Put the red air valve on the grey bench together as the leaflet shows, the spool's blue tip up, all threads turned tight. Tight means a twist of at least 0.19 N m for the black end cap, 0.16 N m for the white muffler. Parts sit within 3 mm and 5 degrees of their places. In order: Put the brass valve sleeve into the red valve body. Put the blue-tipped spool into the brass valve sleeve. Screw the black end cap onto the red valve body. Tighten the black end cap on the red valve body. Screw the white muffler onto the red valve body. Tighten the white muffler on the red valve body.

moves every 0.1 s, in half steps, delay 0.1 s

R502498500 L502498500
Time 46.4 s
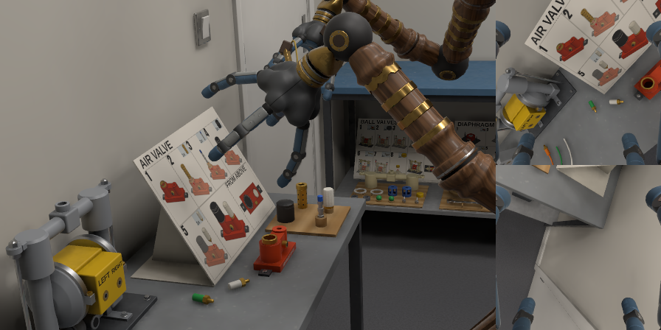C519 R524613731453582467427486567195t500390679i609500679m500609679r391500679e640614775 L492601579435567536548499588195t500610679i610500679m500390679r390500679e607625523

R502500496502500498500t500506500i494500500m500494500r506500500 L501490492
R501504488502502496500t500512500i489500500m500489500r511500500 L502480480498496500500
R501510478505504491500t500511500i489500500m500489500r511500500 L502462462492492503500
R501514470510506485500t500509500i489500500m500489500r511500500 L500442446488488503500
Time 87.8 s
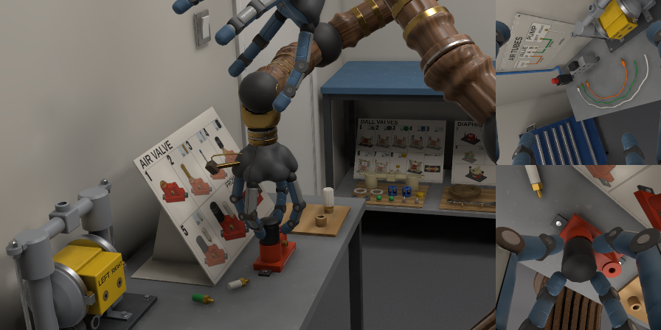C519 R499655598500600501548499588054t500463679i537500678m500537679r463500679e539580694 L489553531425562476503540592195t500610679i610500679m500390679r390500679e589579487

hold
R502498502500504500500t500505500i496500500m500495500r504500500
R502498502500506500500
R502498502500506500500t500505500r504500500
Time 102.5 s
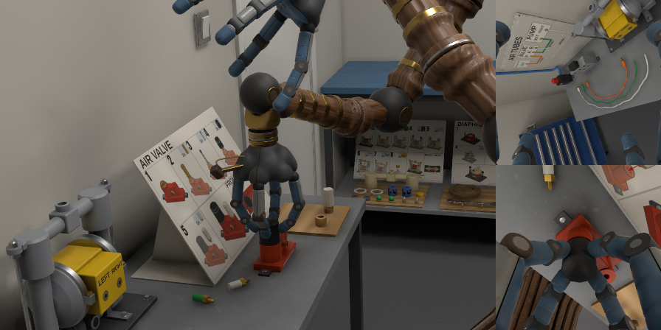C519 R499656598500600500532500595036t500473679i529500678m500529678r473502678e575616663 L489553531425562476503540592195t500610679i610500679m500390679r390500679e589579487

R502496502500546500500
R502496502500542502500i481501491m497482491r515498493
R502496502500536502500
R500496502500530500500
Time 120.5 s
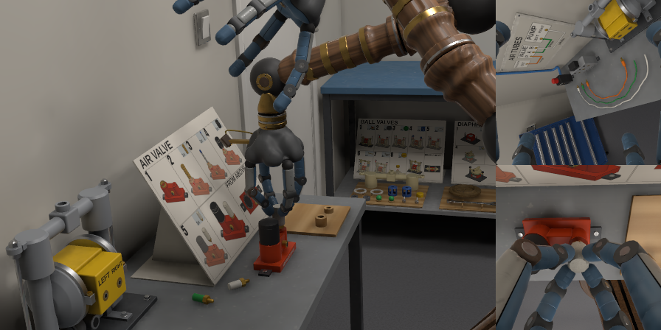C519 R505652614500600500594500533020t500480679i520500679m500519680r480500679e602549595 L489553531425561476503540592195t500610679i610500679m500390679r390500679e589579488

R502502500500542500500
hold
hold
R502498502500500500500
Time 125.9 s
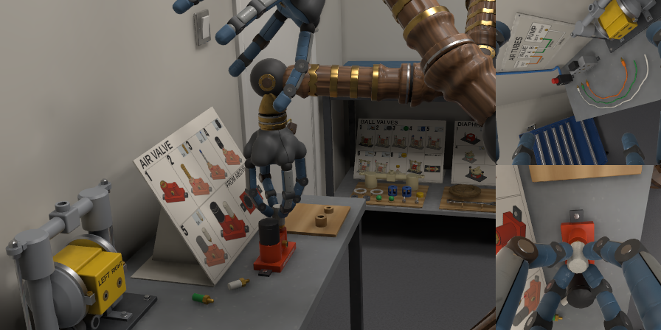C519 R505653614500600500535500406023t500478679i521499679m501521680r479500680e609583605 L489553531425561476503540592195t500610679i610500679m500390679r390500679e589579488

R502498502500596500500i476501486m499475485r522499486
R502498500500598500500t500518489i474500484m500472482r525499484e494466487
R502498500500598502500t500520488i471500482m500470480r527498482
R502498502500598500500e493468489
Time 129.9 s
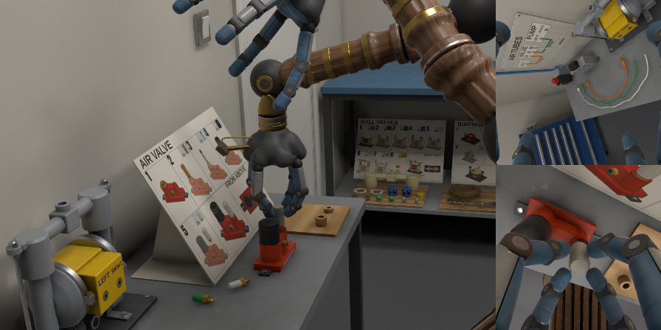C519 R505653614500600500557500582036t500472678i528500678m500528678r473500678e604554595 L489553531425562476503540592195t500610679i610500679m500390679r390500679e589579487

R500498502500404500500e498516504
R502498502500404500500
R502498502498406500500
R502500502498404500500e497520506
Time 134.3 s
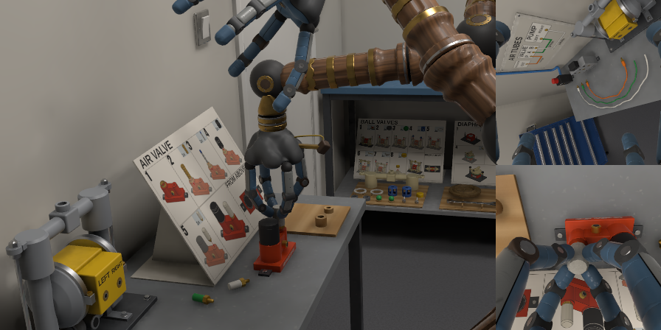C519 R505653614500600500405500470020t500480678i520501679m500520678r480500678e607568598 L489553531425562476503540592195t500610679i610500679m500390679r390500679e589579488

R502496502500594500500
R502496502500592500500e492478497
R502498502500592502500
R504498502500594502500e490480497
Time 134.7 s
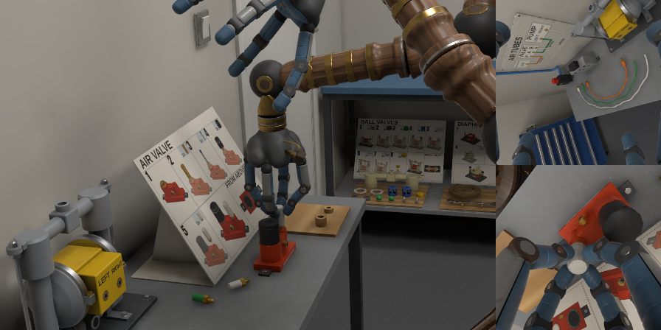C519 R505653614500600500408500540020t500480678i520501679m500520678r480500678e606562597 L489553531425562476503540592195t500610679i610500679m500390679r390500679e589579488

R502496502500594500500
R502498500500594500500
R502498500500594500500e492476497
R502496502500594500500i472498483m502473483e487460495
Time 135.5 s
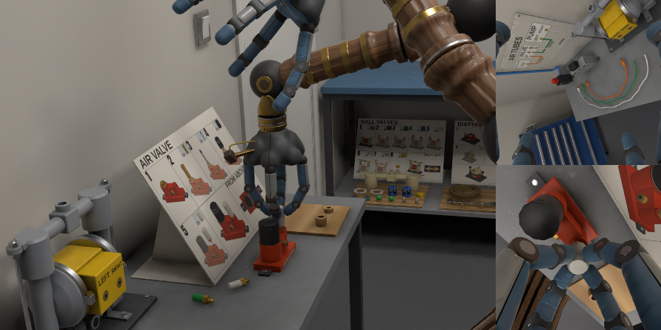C519 R505654614500600500529500596020t500480678i520500679m500520678r480500678e603552595 L489553531425562476503540592195t500610679i610500679m500390679r390500679e589579488

R502498500500594500500
R502498500500594500500
R502496500500594500500e490490501
R502498500498592500500
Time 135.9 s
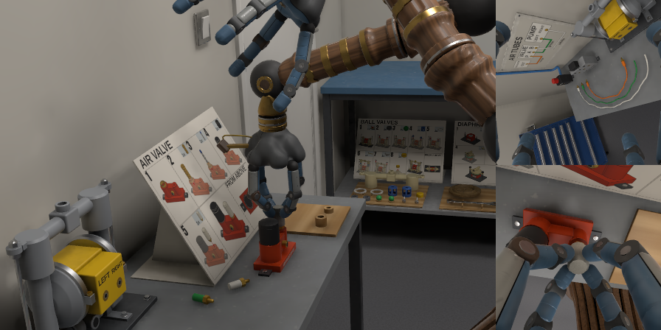C519 R505654614500600501585499552020t500480678i520500679m500520678r480500678e602550595 L489553531425561476503540592195t500610679i610500679m500390679r390500679e589579488

R502498502498568502500e492490501
R502496500500530500500
hold
hold
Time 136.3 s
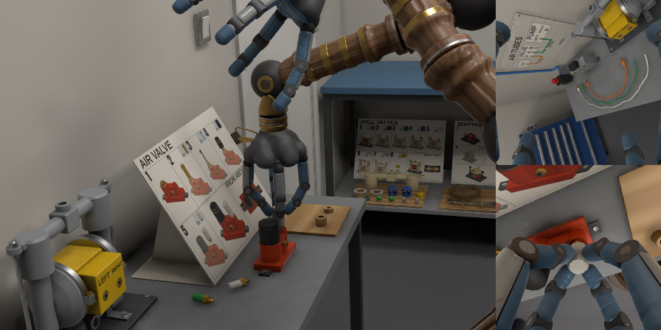C519 R505654614500600500600500506020t500479678i520500679m500519678r480500678e602547595 L489553531425562476503540592195t500610679i610500679m500390679r390500679e589579488

R502498502500496502500t500513493i479499488m500481488r520500488
R502498502500494502500t500504498i494500497m500494497r506500497
R500498500498490500500t500499500i501500500m500501500r499500500
R500498500498482498500t500499500i501500500r499500500
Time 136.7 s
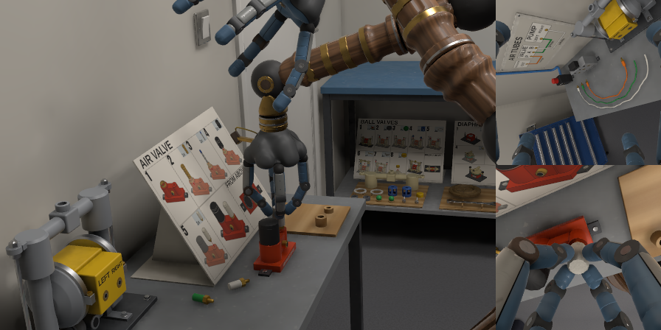C519 R505654614500600501600500508021t500479678i520500679m500520678r480500678e602548595 L489553531425562476503540592195t500610679i610500679m500390679r390500679e589579488

R502498502500454500500t500498500i501499500m500501500r498500500
R502498502500424500500t500498499i501499499m500501499r498500499e500512502
R502498502500410500500t500494500i507499499m501506499r494500500
R502498502500406500500i507499499m501508499r494500500e498512502
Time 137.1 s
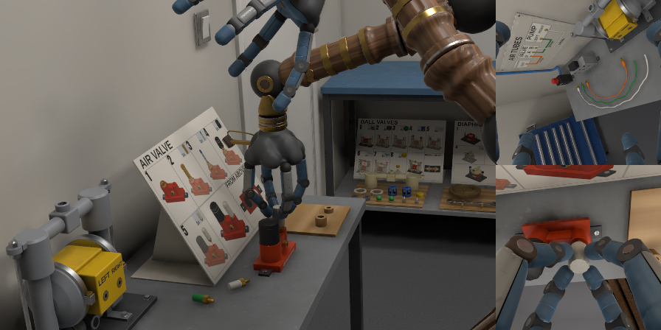C519 R505653614500600500591500541026t500477678i523501680m500523679r478500678e602549595 L489553531425562476503540592195t500610679i610500679m500390679r390500679e589579488

R502500504500404500500t500496501m501507500
R500498504498406500500i502500501m500503501
R502498502498406500500e496514504
R502498502500404500500i499500500r499500500
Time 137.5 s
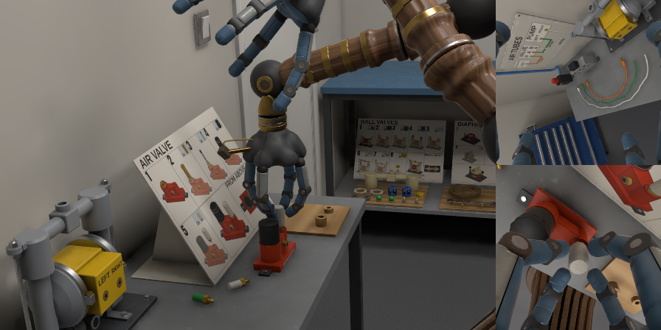C519 R505653614500600500540500592039t500472678i530500679m501530678r472500678e603552595 L489553531425562476503540592195t500610679i610500679m500390679r390500679e589579487

R502498502500404500500e498516504
R502500502500406500500
R502500502500406500500e500512502
R502500502500404500500
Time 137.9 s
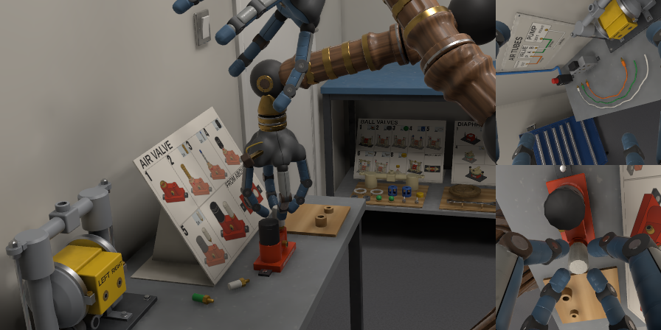C519 R505653614500600500468500595039t500471679i529500679m500529679r471500678e604555595 L489553531425561476503540592195t500610679i610500679m500390679r390500679e589579488

R502496502500404500500
R502498504500406500500e497520506
R502500502498406498500
R500498502500406500500e495520507
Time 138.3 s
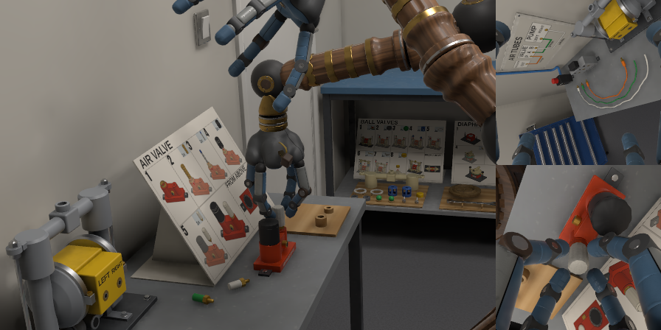C519 R505653614500600501413500549039t500471679i529500679m500529679r471500678e606559596 L489553531425562476503540592195t500610679i610500679m500390679r390500679e589579488

R502498502500406500500
R502498502500404500500e501520506
R502500504500404500500
R502498502500406500500
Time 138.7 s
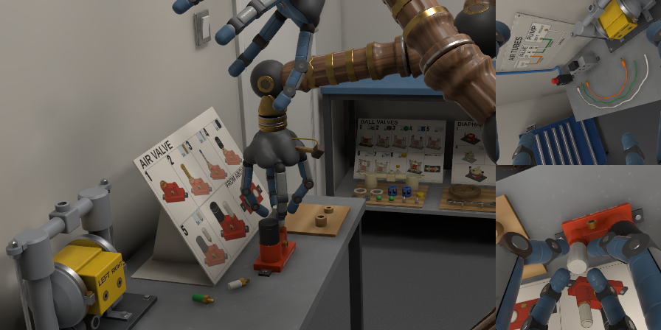C519 R505653614500600501403500477039t500471679i529500679m500529679r471500678e606563597 L489553531425562476503540592195t500610679i610500679m500390679r390500679e589579488

R502498502500406500500e499524508
R502498502500406498500
R502500502500404500500e497524508
R502500502498404500500
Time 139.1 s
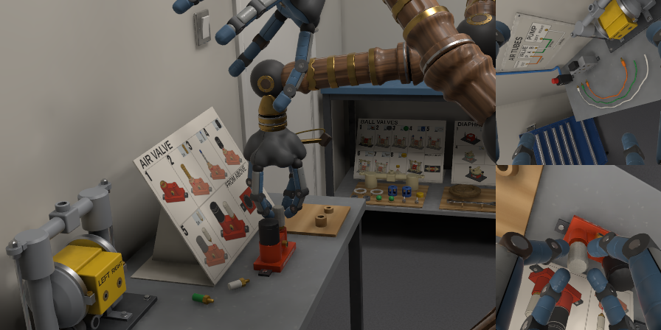C519 R505653614500600501443501418039t500471679i529500679m500529679r471500678e607569598 L489553531425562476503540592195t500610679i610500679m500390679r390500679e589579488

R502498502498406500500e499524510
R502498502500406500500
R502498500500406500500e499526512
R504500502500430500500
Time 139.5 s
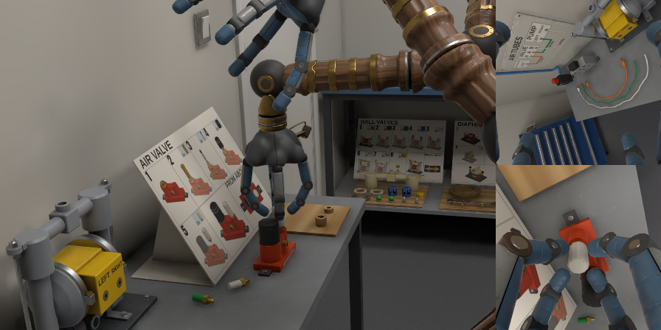C519 R505653614500600500513500401038t500471679i529500679m500529679r471500678e608575600 L489553531425562476503540592195t500610679i610500679m500390679r390500679e589579488

R502498502500470500500
R502498504500494500500
hold
hold
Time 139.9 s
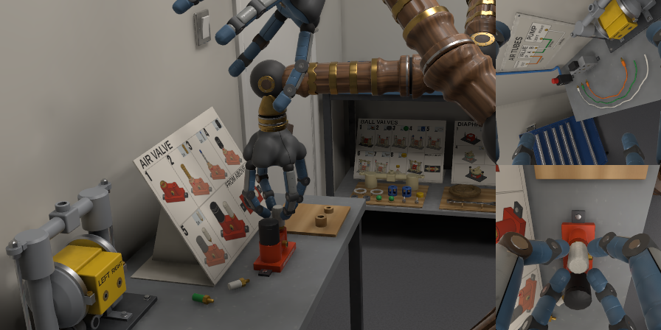C519 R505653614500600500544500410038t500471679i529500679m500529679r471500678e609577602 L489553531425562476503540592195t500610679i610500679m500390679r390500679e589579488

R502498502500504500500t500505500i495500500m500495500r504500500
R502498502500506500500
Rt500505500i495500500m500495500r504500500
R502500502500504500500t500505500i495500500m500495500r504500500
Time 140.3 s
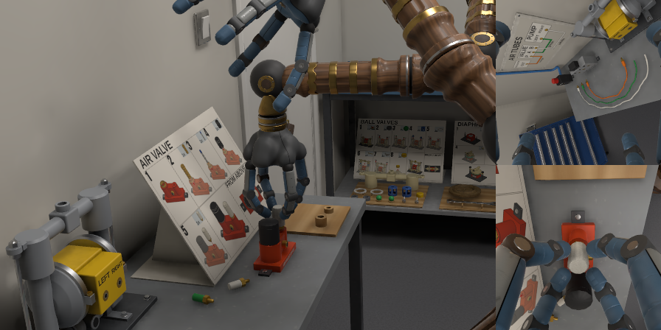C519 R505653614500600500542500409032t500475679i526500679m500526679r473500679e609577601 L489553531425562476503540592195t500610679i610500679m500390679r390500679e589579488

Rt500505500i495500500m500495500r504500500
R502498502498504500500t500502500i495500500m500495500r504500500
R502498500498508500500t500499500i499500500m500499500r505500501
R502498500500514500500t500502499i498500499m500498499r501500500
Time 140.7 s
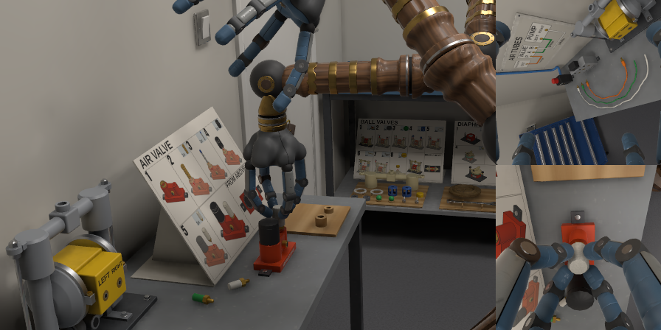C519 R505653614500600500539500408024t500478679i522500680m500522680r477500679e609577601 L489553531425562476503540592195t500610679i610500679m500390679r390500679e589579488

R502498502500538500500t500510495i487501493m499487493r511500494
R502500502500572500500t500517491i476501486m499478487r520500487e493478493
R502498502500592500500t500517491i476501486m499478487r521499487e493468489
R502498502500598502500t500518490i475501485m500476486r523499486
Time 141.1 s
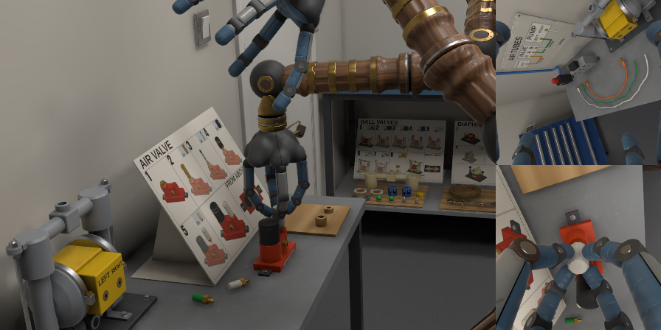C519 R505654614500600500508500400021t500479679i521499679m500520679r479501678e608575600 L489553531425562476503540592195t500610679i610500679m500390679r390500679e589579488

R502498502500598502500t500520488i472501482m500472483r526499483e491470491
R502496500500596500500i471501482
R502496500500594500500r526498483
R502496500500592500500e489476495
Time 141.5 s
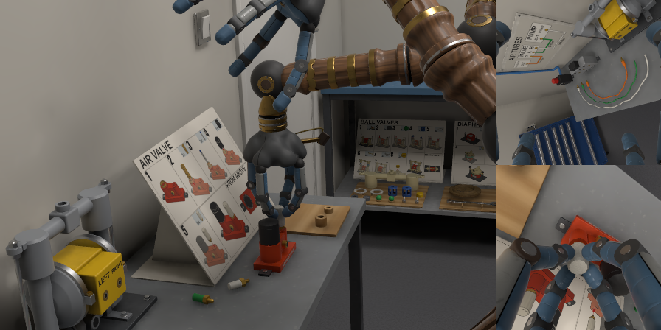C519 R505654614500600500438500421020t500480678i520499679m501520678r480501678e607568598 L489553531425561476503540592195t500610679i610500679m500390679r390500679e589579488

R502496502500592500500
R502496502500594500500e489474495
R502496502500594502500
R502496502500592500500e492478497
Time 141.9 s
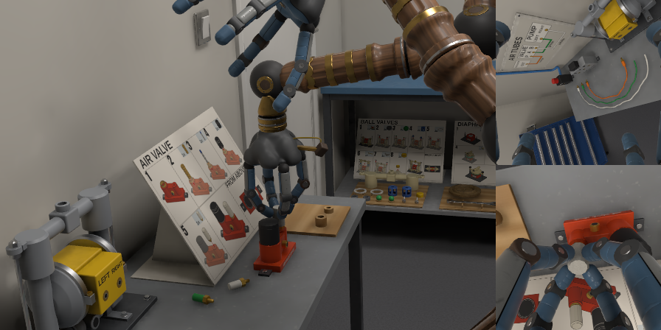C519 R505654614500600500402500482020t500480678i520499679m501520678r480501678e606563597 L489553531425562476503540592195t500610679i610500679m500390679r390500679e589579488

R502496500500592500500
R502496500500594500500e488482499
R502496502500594500500i472502482r526497483
R502496502500592500500e488472497
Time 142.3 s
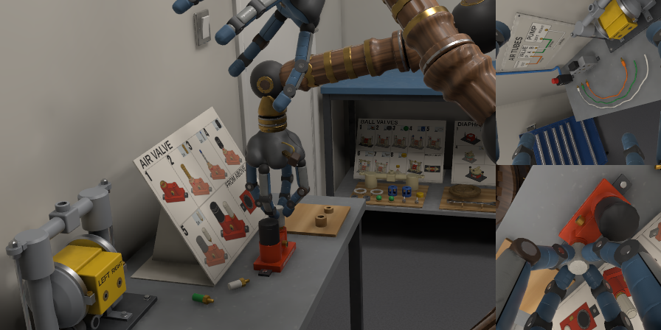C519 R505654614500600500414500551020t500480678i520500679m501520678r480501678e605558596 L489553531425562476503540592195t500610679i610500679m500390679r390500679e589579488

R502496502500592502500e485462496
R502496500500594500500
R502496500500594500500
R502496502500592500500e492488501
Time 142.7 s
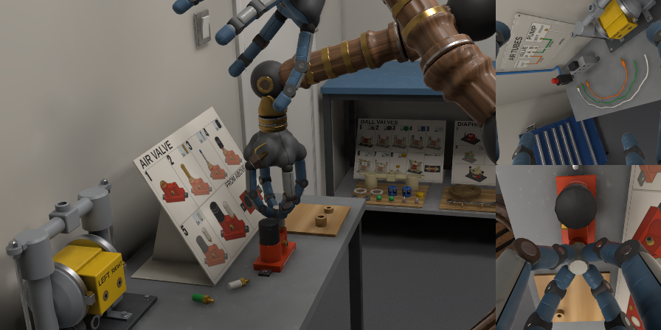C519 R505654614500600500469500595020t500480678i520500678m500520678r480501678e603552595 L489553531425562476503540592195t500610679i610500679m500390679r390500679e588579487

R502496502500592500500
R502496502500594500500e492486501
R502496502500594500500
R502496502500594500500m499472483r526496483
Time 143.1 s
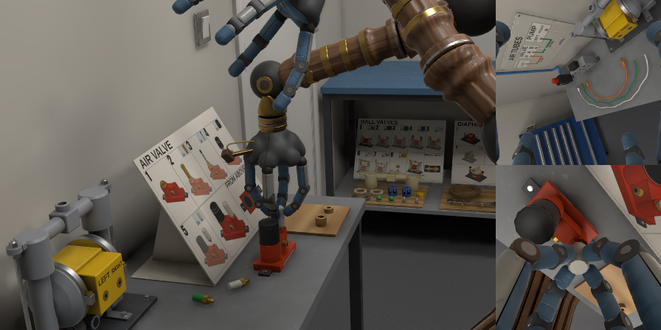C519 R505654614500600500540500592020t500480678i520500679m501520678r480501678e602549595 L489553531425562476503540592195t500610679i610500679m500390679r390500679e589579487

R502496502500592500500e494488501
R502496500500592500500
R502496500500594500500e490494503
R502496502500582500500
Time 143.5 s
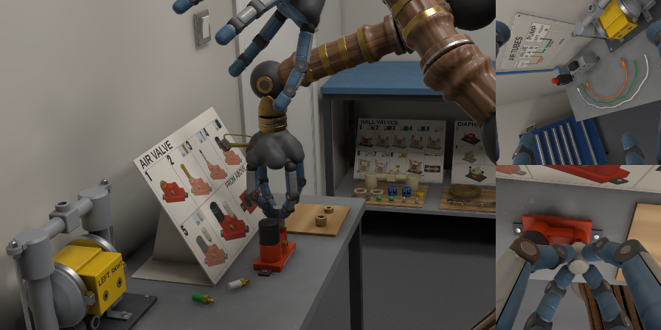C519 R505654614500600500590500543020t500480678i520500679m500520678r480500678e601547595 L489553531425562476503540592195t500610679i610500679m500390679r390500679e588579487

R502496502500544500500
R502496500500512500500
Rt500516491i476502486m499477487r522495487
Rt500514493i479502488m499480489r519495489
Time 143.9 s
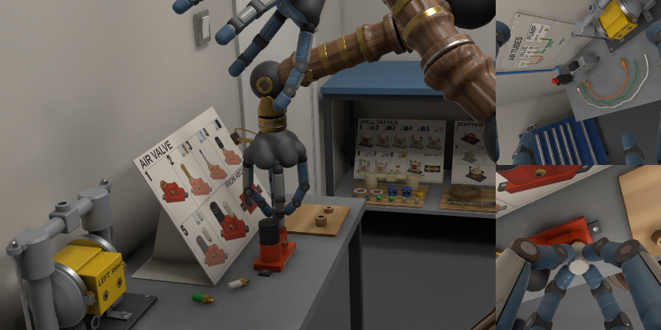C519 R505654614500600500600500506020t500480678i520500679m500520678r480500678e601547595 L489553531425561476503540592195t500610679i610500679m500390679r390500679e589579488

Rt500510495i485502492m500486493r513497493
R502498502500496500500t500503498i496500498m500496498r503499498
R502498502500494500500t500500499i501500500m500501500r499500500
R502498502498492500500t500499500
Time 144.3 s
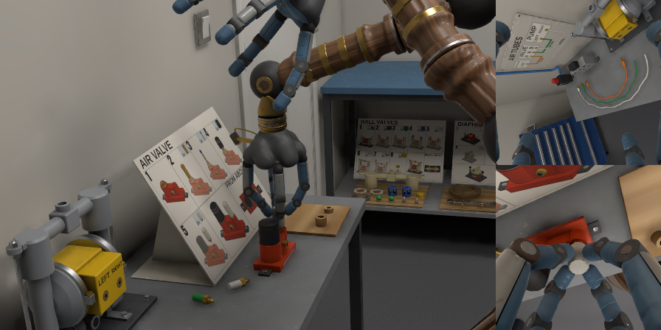C519 R505654614500600501600500508022t500479679i521500679m500521679r479500678e601547595 L489553531425561476503540592195t500610679i610500679m500390679r390500679e589579488

R502498502498478500500t500499499i501500499m500501499r499500499e498496500
R502498502500446500500t500498499i502500499m500502499r498500499
R502498502500418500500t500495500i505500500m500506500r495500500e504530504
R502498502500408500500i506500500
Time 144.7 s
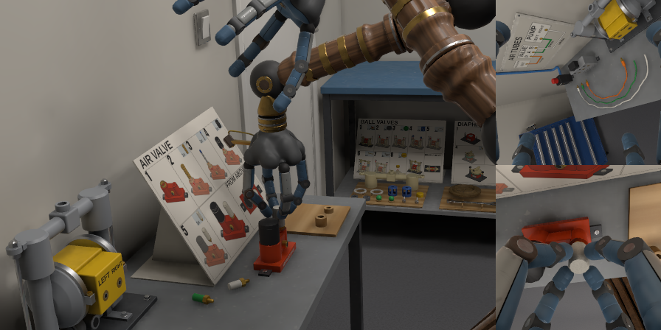C519 R505654614500600500593500537027t500477678i524500679m500523678r477500678e601547595 L489553531425562476503540592195t500610679i610500679m500390679r390500679e588579487

R502500502500406500500i504500500e504516502
R502500502498406500500
R502498502498408500500
R502498504500408500500e500516504
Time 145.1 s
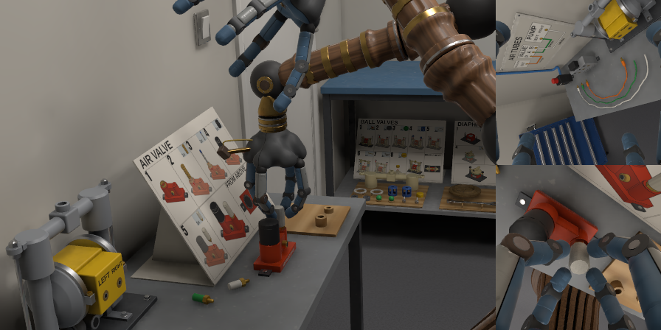C519 R505654614500600500545500589036t500473679i528500679m500528679r473500678e603552595 L489553531425562476503540592195t500610679i610500679m500390679r390500679e588579487

R502500504500406500500r499500500
R502498502500406500500e498516504
R502498502500406500500
R502498502498408500500
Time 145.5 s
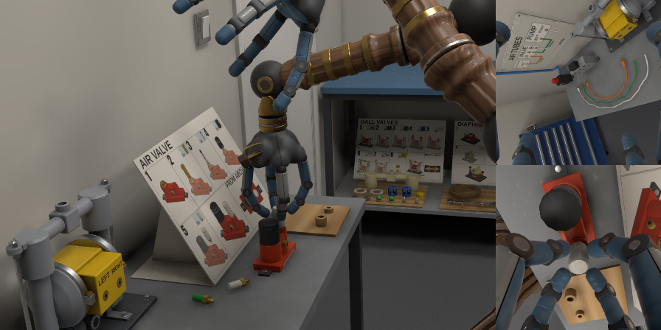C519 R505654614500600501475499597036t500473679i528500679m500528679r472500678e604555595 L489553531425561476503540592195t500610679i610500679m500390679r390500679e589579488

R502500502498408500500e498516504
R502498502500406500500
R500498502500406500500e497520506
R500498502500408500500
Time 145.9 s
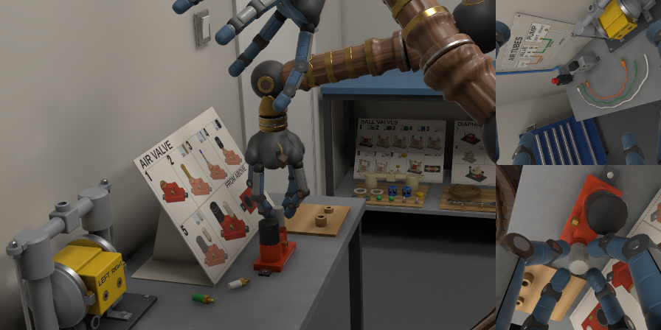C519 R505654614500600500417500555036t500473679i528500679m500528679r472500678e605559596 L489553531425562476503540592195t500610679i610500679m500390679r390500679e589579488

R502498502500408500500e497520506
R502500504500406500500
R502498502500406500500e499520506
R502498502500408500500
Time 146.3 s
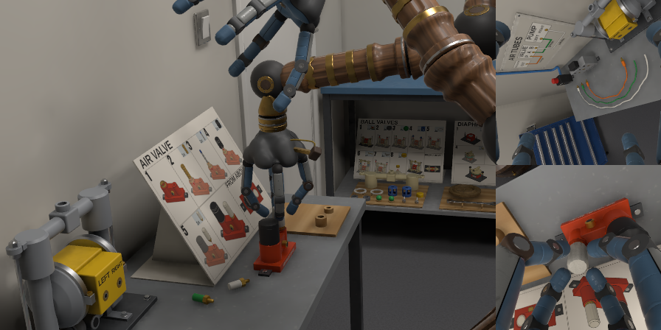C519 R505654614500600500401500487036t500473679i528500679m500528679r472500678e606564597 L489553531425562476503540592195t500610679i610500679m500390679r390500679e589579488

R502498502500408500500e499522508
R502500502500406500500
R502500502500406500500e499522508
R502498502500406500500
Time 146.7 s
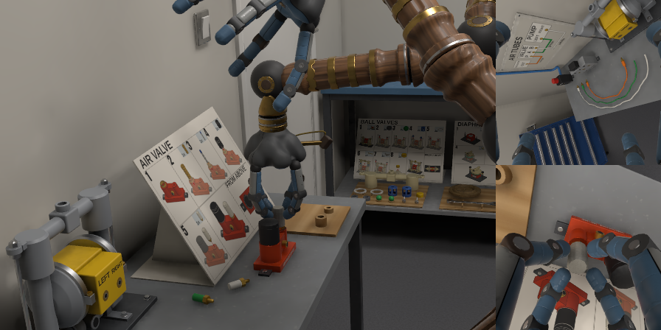C519 R505654614500600501435500424036t500473679i528500679m500528679r472500678e608569598 L489553531425562476503540592195t500610679i610500679m500390679r390500679e589579488

R502498502500406500500
R502500502500404500500e497528512
R502498502498402498500
R502498502500406500500
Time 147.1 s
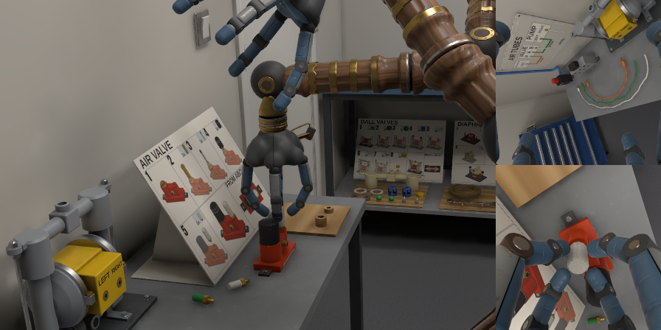C519 R505654614500600500503500400036t500473679i528500679m500528679r472500678e609575600 L489553531425562476503540592195t500610679i610500679m500390679r390500679e589579488

R502500502500436500500e499522510
hold
hold
hold
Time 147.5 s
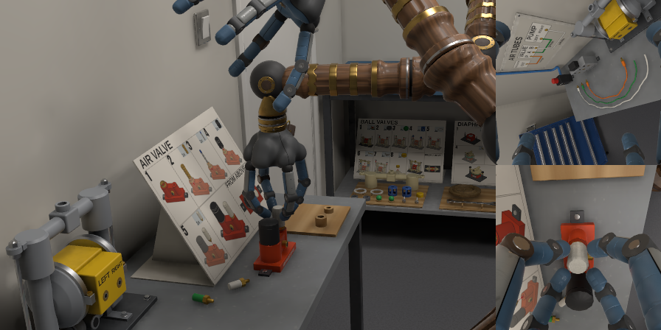C519 R505654614500600500540500408036t500473679i528500679m500528679r472500678e609579602 L489553531425562476503540592195t500610679i610500679m500390679r390500679e589579487

Rt500504500i496500500m500495500r504500500
R502498502500506500500t500505500
Rt500505500i496500500m500495500r504500500
R500498502500504502500t500505500i495500500m500494500r504500500
Rt500500499i495500500m500494500r504500500
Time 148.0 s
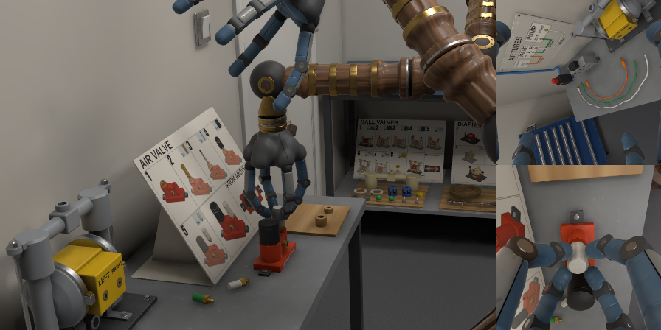C519 R505654614501600500537500407028t500477679i525500679m500524679r475500679e609579602 L489553531425562476503540592195t500610679i610500679m500390679r390500679e589579487

R502498502498504500500t500499500i495500500m500494500r504500500
R502498502498512500500i500500499m500499499r505500500
R502498502500522500500t500503499i495500498m500494497r504500498
R502500502500550500500t500510495i485501492m500484491r513500492e493478493
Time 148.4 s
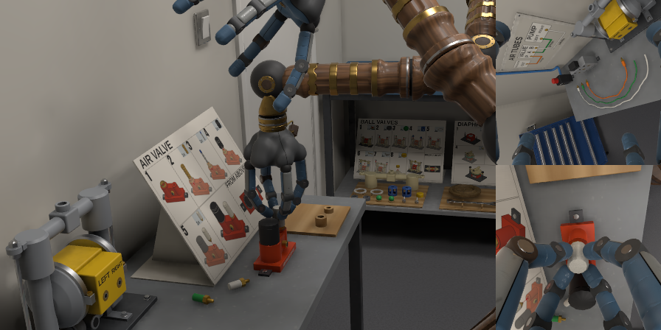C519 R505654614500600500532500405025t500476679i522499680m500521680r479500679e609579602 L489553531425561476503540592195t500610679i610500679m500390679r390500679e589579487

R502500504500580500500t500514493i480501489m499479488r518500489
R502498504500592500500t500514492i478501488m499478487r520500488
R502496502500594500500t500516491i476501485m500474484r523500486e491472491
R502496502500596500500t500517490i475500485m500473483r524499485
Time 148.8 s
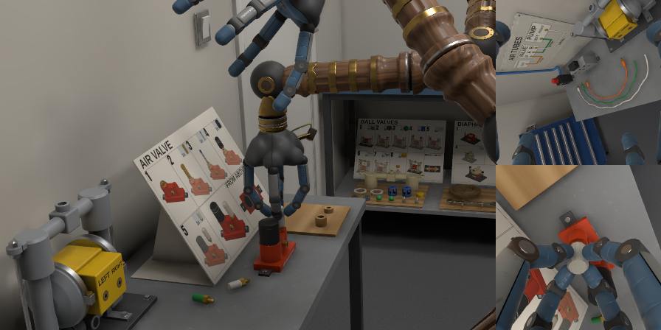C519 R505654614500600500480500402021t500479678i520500678m500519679r480500678e608574600 L489553531425562476503540592195t500610679i610500679m500390679r390500679e589579488

R502496502500596500500t500516491e491470491
R502496502500594500500
R504496502500594500500e491476495
R504496502500594500500
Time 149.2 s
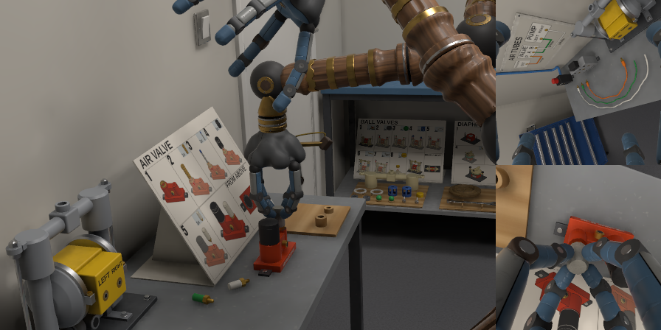C519 R505654614500600500419500441020t500479678i520499678m500519679r480500678e607568598 L489553531425562476503540592195t500610679i610500679m500390679r390500679e588579487

R504496502500594500500e489474495
R504496502500594500500
R504496502500596500500e490478497
R504496502500596500500
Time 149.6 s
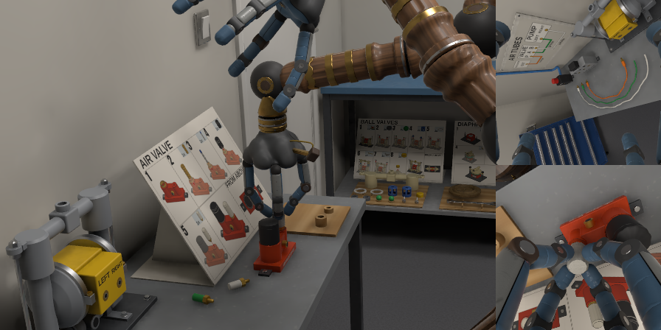C519 R505654614500600500400500510020t500479678i520500678m500519679r480500678e606562597 L489553531425562476503540592195t500610679i610500679m500390679r390500679e589579488

R504496500500594500500e490478497
R504496500500594500500
R504496500500594500500
R504496500498594500500e490482499
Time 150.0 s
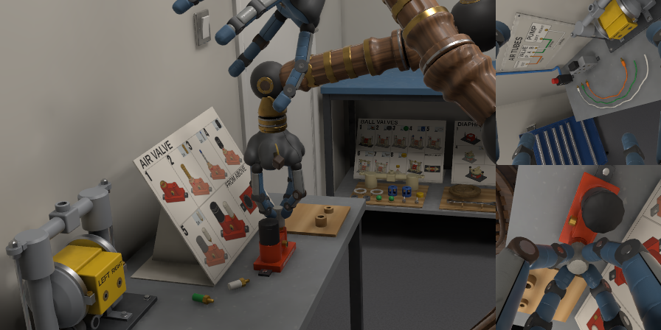C519 R505654614500600500433500574020t500479678i520500678m500519679r480500678e605558596 L489553531425562476503540592195t500610679i610500679m500390679r390500679e589579488

R502496500498594500500
R502496500500594500500e492480499
R502496500500596500500
R502496498500592500500i475501485r523500486
